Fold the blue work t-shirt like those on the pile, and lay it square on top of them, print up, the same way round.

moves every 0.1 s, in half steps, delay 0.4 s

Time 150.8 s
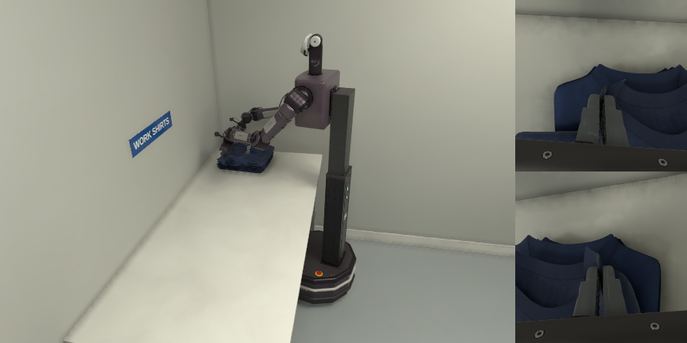C528 R442757837447584485513525596004e551688814 L430757796463584541540475588003e497692698

R499502502 L495504496494496499500
R503498497504502500500
R506496496
hold
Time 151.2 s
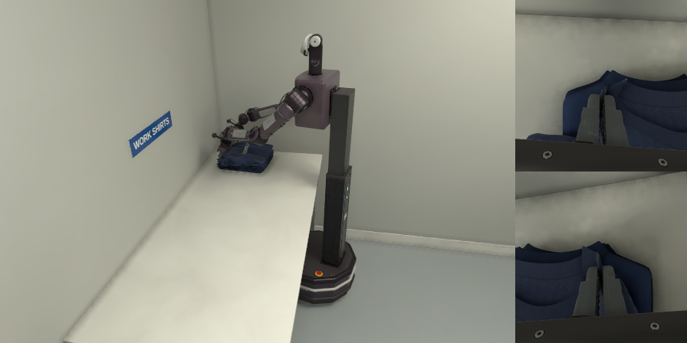C528 R439761840452587491518520596004e544681814 L426760795464587533537481591003e495688705

hold
hold
hold
R506496496500500500520 L502498496500500500521
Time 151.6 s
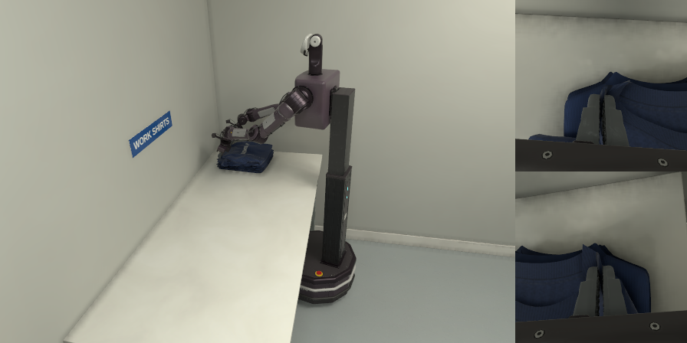C528 R439761840453588494520517597004e543680814 L426761795464588531536483592003e495687707

hold
hold
hold
hold
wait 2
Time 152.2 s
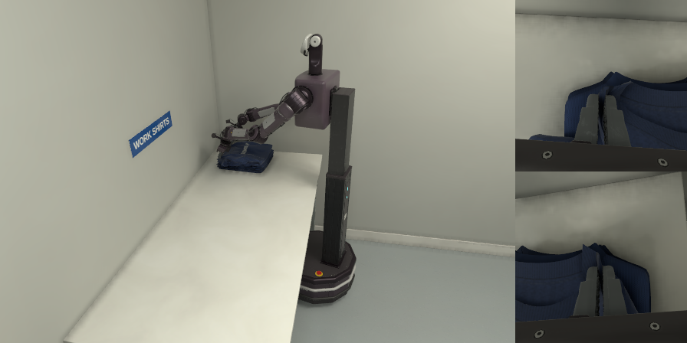C528 R439761840453588494519517597004e543680814 L426761795464588531536483592012e495687707

hold
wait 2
Le489484510
L503496499e480474511
Le475470511
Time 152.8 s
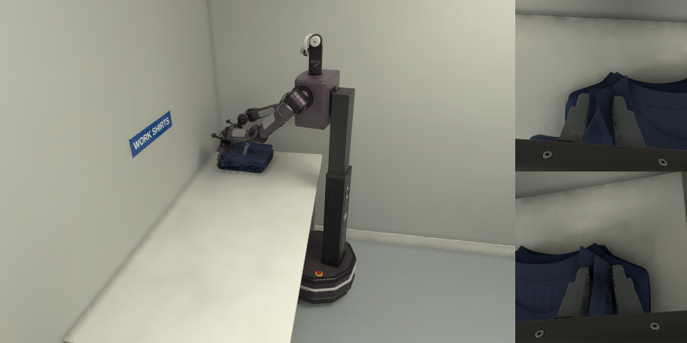C528 R439761840453588494520517597024e543680814 L426761795464588531535483592024e495687707

Le477468512
Le480466515
Le481466518
Le483468519
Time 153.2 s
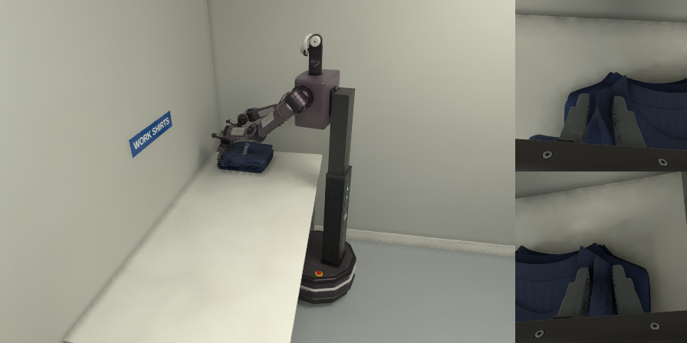C528 R439761840453588494520517597024e543680814 L426761795464588530535483592024e493685707

Le487468520
Le490468522
Le492470523
Le494472524
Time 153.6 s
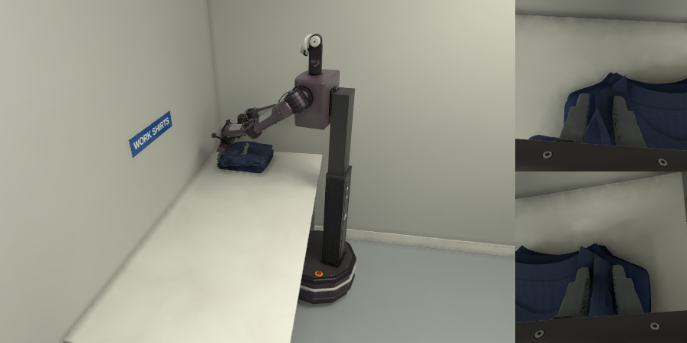C528 R439761840453588494520517597024e543680814 L426761795464588530535483592024e488678708

Le496472524
Le498472525
Le499474526
L503496497e500476524
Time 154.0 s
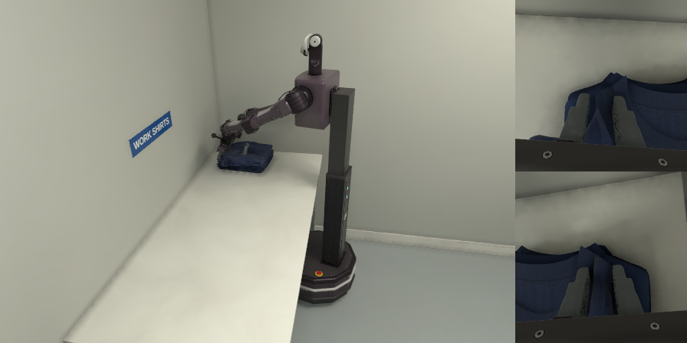C528 R439761840453588494520517597024e543680814 L426761795464588530535483592024e485672710

Le502478525
hold
R505494498 L504496495
R506492501 L502496490
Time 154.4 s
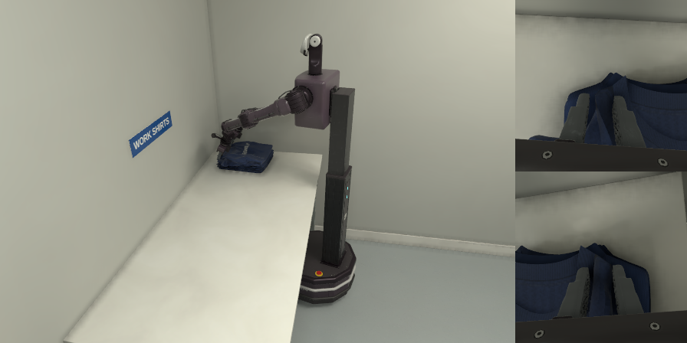C528 R439761840453588494520517597024e543680814 L426761795464588530535483592024e483666713

R506490505503500499500 L499492487497498501500
R510490511505502498500 L499490482495498502500e500490509
R512486516507504499500 L501488478493498501500
R514484517507504499500 L501484474492496503500
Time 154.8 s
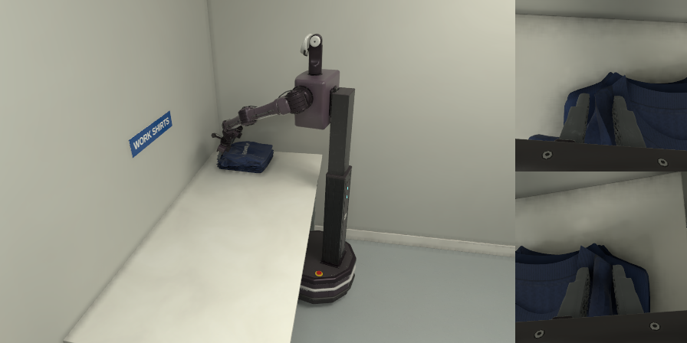C528 R439761840453588494520517597024e543680814 L426761795464588530535483592024e482663714

R514480517508504497500 L501480472492496503500
R514474513508504497500 L504476476493496501500
R515468507508504497500 L508470482493496501500
R516468498507504499500 L511466485493498501500
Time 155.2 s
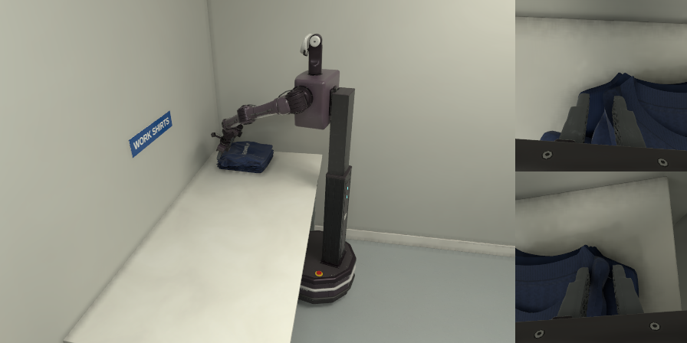C528 R440759844454589498521513597024e544681815 L425759791463589526534487593024e480660713

R514474493504502500500 L515470487494504499500
R513480490 L514470484495510498500
R512480492503500499500 L513470480495512496500
R514480489503502499500 L514468478494512493500
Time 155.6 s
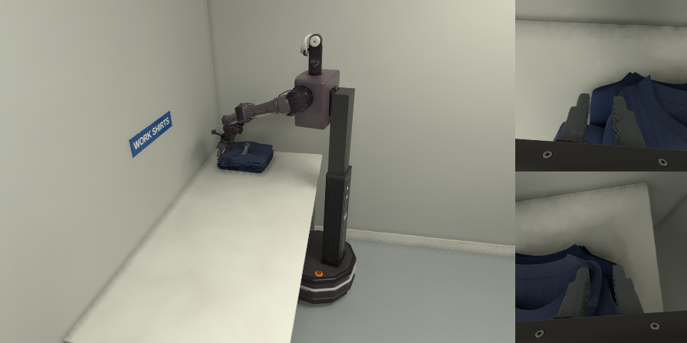C528 R442754847456590505525507597024e548685815 L426754787461590520531493595024e478657710

R514476489 L519468478494514493500
R518476488503500499500 L519464478494516495500e489470484
R518476488504500500500 L520464476494516495500
R521478487503502499500 L522464475494516493500
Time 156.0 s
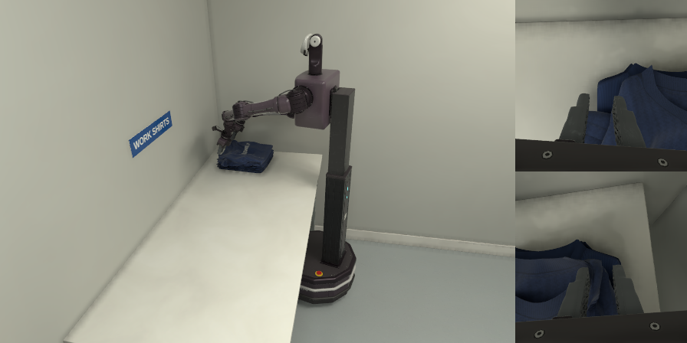C528 R445749845457590507525504597024e552689815 L429747784464591519538496592024e475652706

R518476488503502499500 L523464473492516492500
R519478487 L521466472492516494500
R521478487503502499500 L523468473492518494500
R524480486 L525468474494518493500
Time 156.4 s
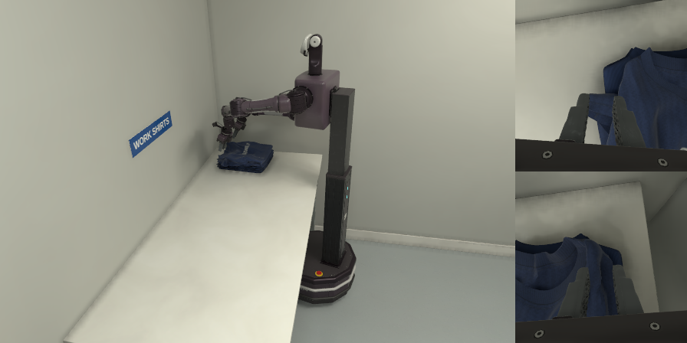C528 R448745843457590510526502596024e556693814 L432740779470594519549498587024e472646700

R524480486 L526468472494518493500
R524480486 L526470472494518495500
R524482485501500498500 L525472474495518496500
R524482486e500500496 L525472474495518496500e498476484
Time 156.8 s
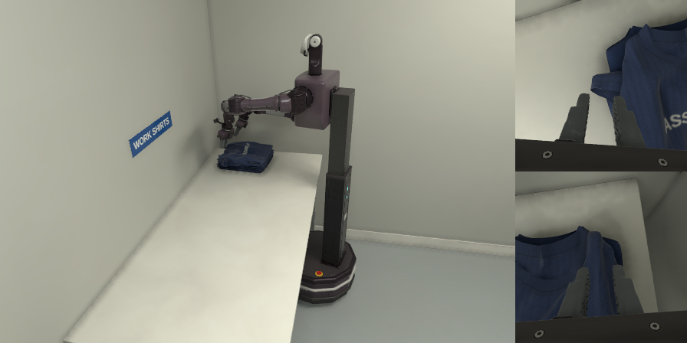C528 R452740841458590512528500596024e560696812 L437732773477596517560500580024e470641694

R524484486e504506486 L525474474494518495500
R525484489 L524476476494516495500
R524488486 L524478476495516496500
R523486488 L524478476497514497500e501476487
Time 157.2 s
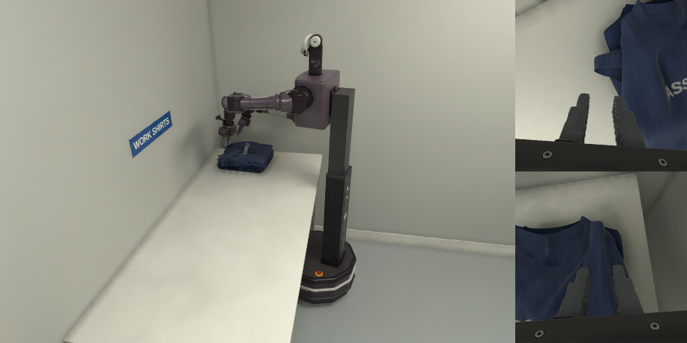C528 R457736838458590512528500596024e563699809 L442726768483597516570501571024e469636688

R523488488499500497500 L523482477495514496500e501478492
R522488490 L522484481495514496500
R519492491 L521488483495512496500
R514494493 L515490487497508497500
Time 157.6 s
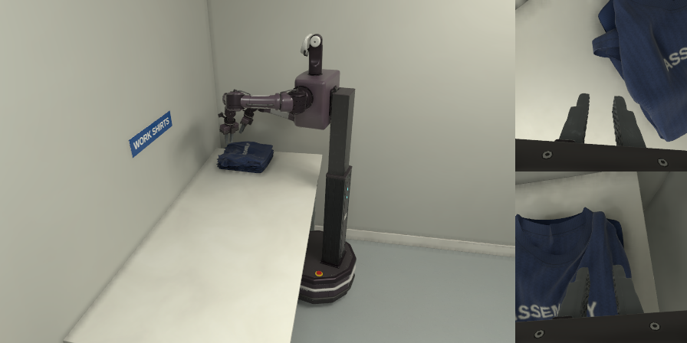C528 R462733835458590512528500596024e565701805 L447721762488598514579501561024e469632684

L508494492
hold
hold
hold
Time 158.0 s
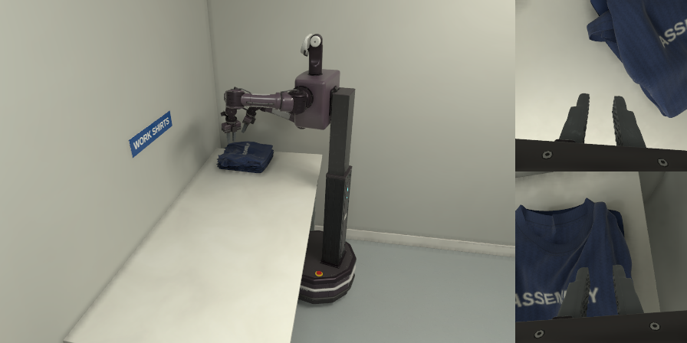C528 R466731833459591512528500596024e567703801 L451718758492599512584500554024e469628681

hold
R504498500
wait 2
R502498501
hold
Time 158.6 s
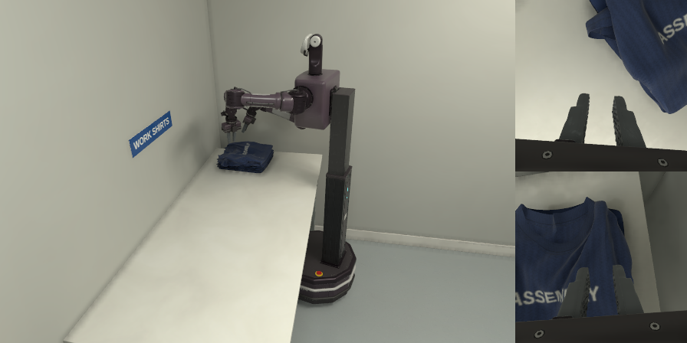C528 R466731833459591512528500596024e567703800 L452718758493599512585500553024e469628680

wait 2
L501498507502502501500
L500498529506506505500
R503498499 L498496558514510508500e498518519
L497492586521512512500e498534525
L496484612528514517500e498544534
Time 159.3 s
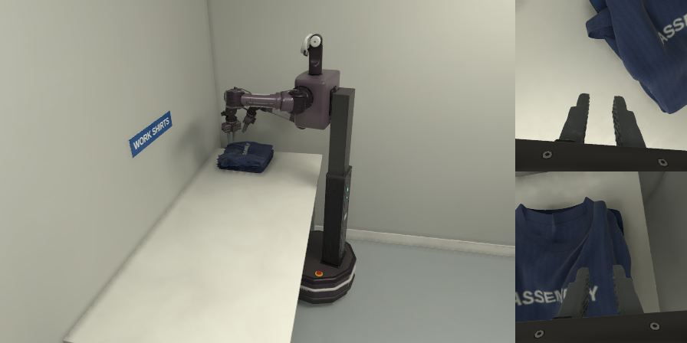C528 R466731833459591512528500596024e567703800 L452718758493599512585500553024e469628680

Re497494507 L496476632535514520500e501554538
L494468642539512522500e505564542
L489460642540506522500e511572549
L482454634540496522500e517580545
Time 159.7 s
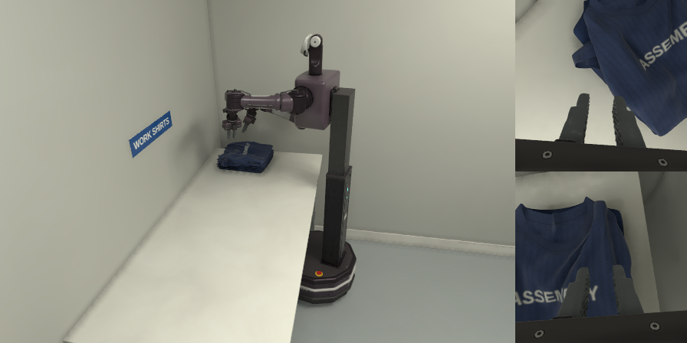C528 R466731833459591512528500596024e567704800 L450717773487596525589500546024e469631684

L470454616539486522500e524584544
L456464588534476517500e531586542
L445482554524466511500e539588539
L439510519514458502500e547588536
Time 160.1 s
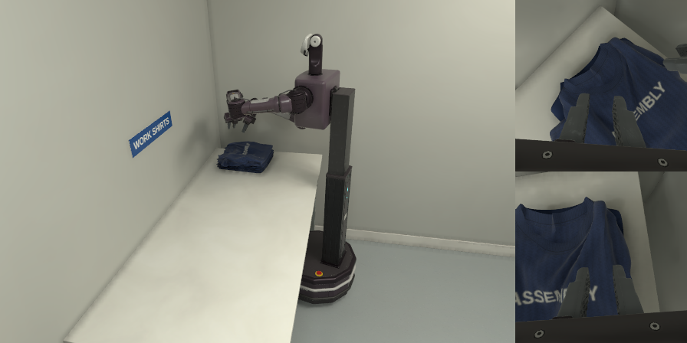C528 R466731834459591512528500596024e567703800 L448710804476582551592502540024e470644693

L443540486505454494500e552584530
L453570457495454487500e555576524
L469594438487456481500e556566523
L487608426482460477500e555556520
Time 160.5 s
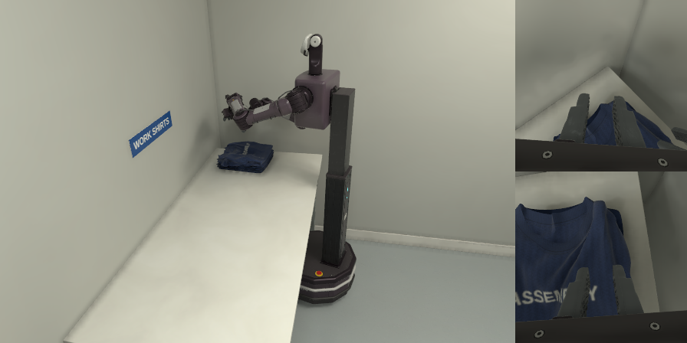C528 R466731834459591512528500596024e567703800 L438704822456567560581501558024e477663702

L505608425481466474500e549546518
L520600430481472474500e542536514
L526584442482480477500e534526513
L524558456488486484500e524514511
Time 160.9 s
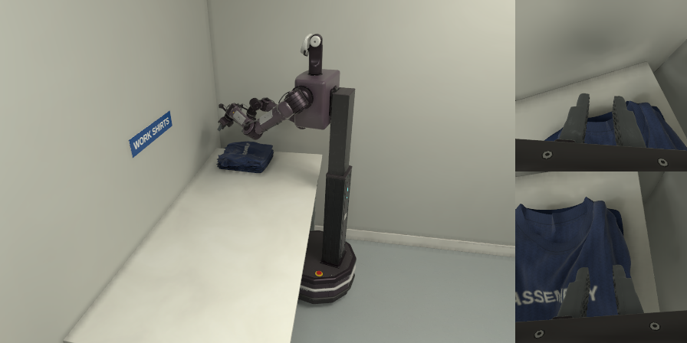C528 R466731834459591512528500596024e567703800 L428721812449576539557497582024e488680707

L516532474493492490500e512506508
L508510488
hold
L501498498500500500500
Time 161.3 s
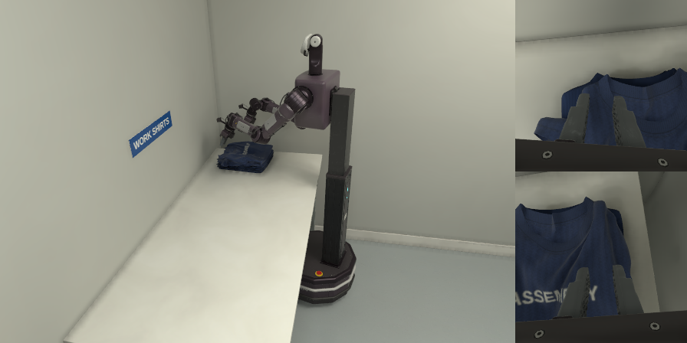C528 R466731834459591512528500596024e567703800 L432741799459589519541499591024e498689709

L501498498
R501498498500498500516
R491504500
R481510503500498500500
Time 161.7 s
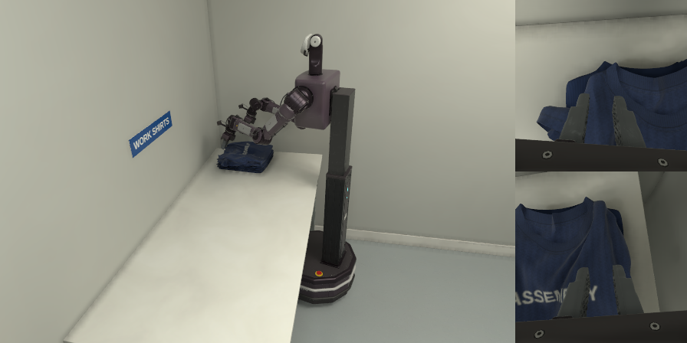C528 R466731834459591512528500596024e567703800 L433744797461590516539500592024e500690709

R475514506500496500500
R470516509500496500500
R467520510500494500500
R465522511500494500500
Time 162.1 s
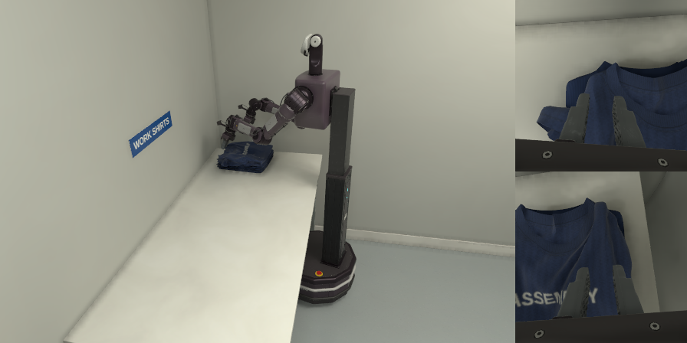C528 R465732834459591511527500596024e566703801 L433744797461591516539500592024e500690709

R463520510501494503500
R465520509501494503500
R467520510500496500500
R468516508500496500500
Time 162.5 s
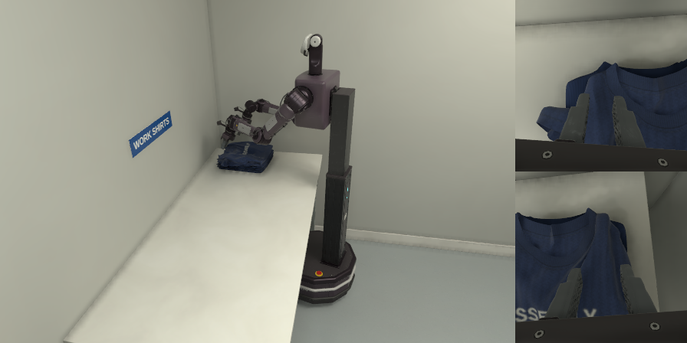C528 R458737836459591510523500597040e563700807 L433744797461591516539500592024e500690709

R473514506
R481512504502496501500
R490504502
hold
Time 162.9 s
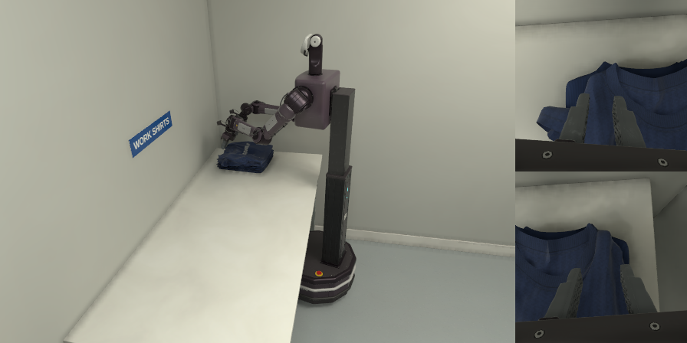C528 R449742839459591508519500598040e557694812 L433744797461591516539500592024e500690709

hold
hold
hold
R502498496
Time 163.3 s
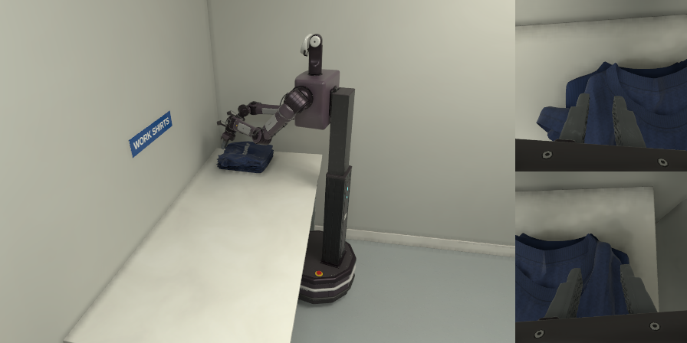C528 R445744840459591508517500599040e553691813 L433744797461591516539500592024e500690709

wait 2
R499502497497500501500 L497502501500500500514
R495508498497498503500 L494506504
R489510500496498505500 L490512509
R488514501495498506500 L489514510501500503500
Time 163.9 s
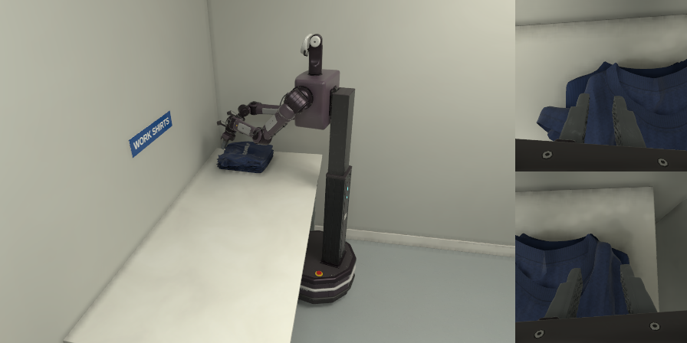C528 R445744840458591508517500599040e554691813 L433744797461591516539500592024e500690709

R488516501492498508500 L489516510
R489518500492498508500 L488518508501500503500
R487518499492498508500 L488522508
R489522500492498508500 L490524507501500503500
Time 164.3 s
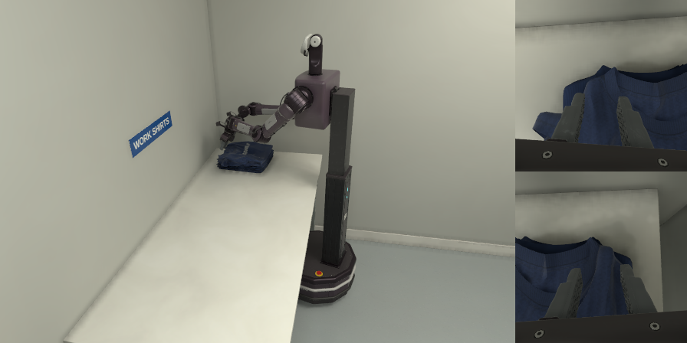C528 R443746840456590505516503599040e552690814 L431747799461590516539500592038e499688712

R493522501492498508500 L494524504
R496522500495498506500 L497524503503500503500
R497522497496498505500 L498522499
R499520497497500503500 L499524497
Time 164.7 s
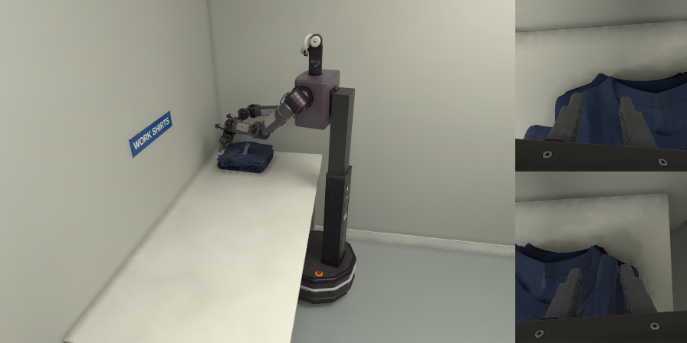C528 R440751841451587498514510598040e550688814 L428752801459590517539500592038e498685716

R499518497498500504500 L499522497
R502518496 L502520496501500503500
R504514495499500502500 L504516495
R504510495 L502510495
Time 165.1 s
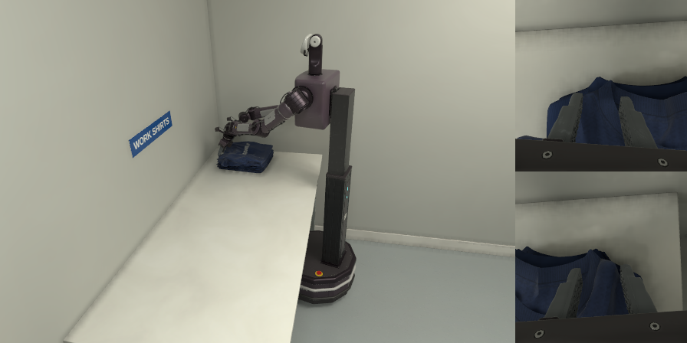C528 R438757841448585494512515598040e547685815 L427758802458589518539500592038e499683719

L502502495
hold
hold
hold
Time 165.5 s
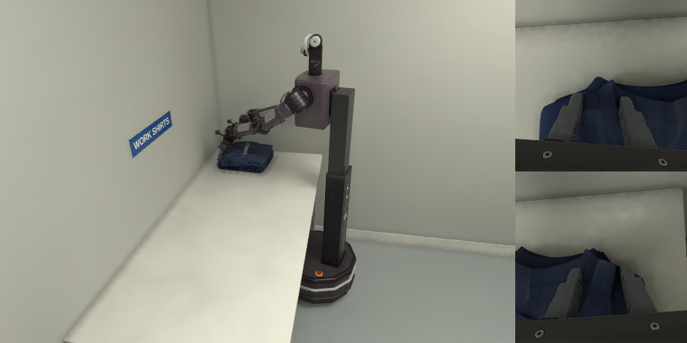C528 R438762842447584493512516598040e545682815 L426763803457588518539500592038e500680724

hold
hold
R506496496
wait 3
R503500497 L506502492
